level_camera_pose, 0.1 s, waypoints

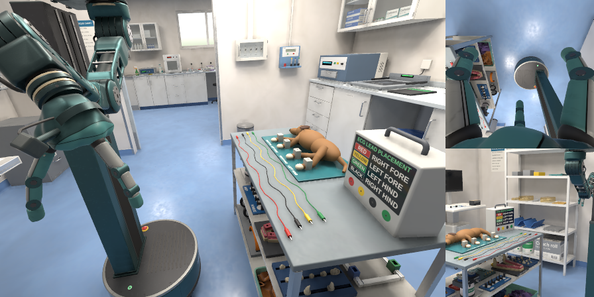R -226 201 289, 1 100 -2, -92 2 38, 148, tips 0 -84 153, 73 42 153, -73 42 153. Base. Camera 518, -2 42 91, 100 5 0
R444550322501600498408502538148t500500500i500500500m500500500 B500500500

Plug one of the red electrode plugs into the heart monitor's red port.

R444550322501600498408502538147t500503500i496497500m504497501
